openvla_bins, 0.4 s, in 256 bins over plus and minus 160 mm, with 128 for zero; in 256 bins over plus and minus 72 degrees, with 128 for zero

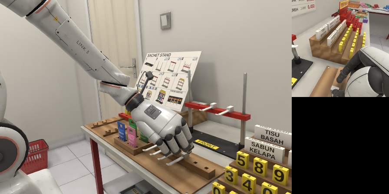R 115 156 662, 46 75 48, 59 14 -79, 8, tips 21 45 176, 22 87 178, 9 62 105, -14 57 94, -31 55 84. Base. Camera 376, -7 -97 -22

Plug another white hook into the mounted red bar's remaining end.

133 143 133 129 128 128 13 128 128 128 128 128 128 128 128 128 128 128 128 128 128 128 128 128 128
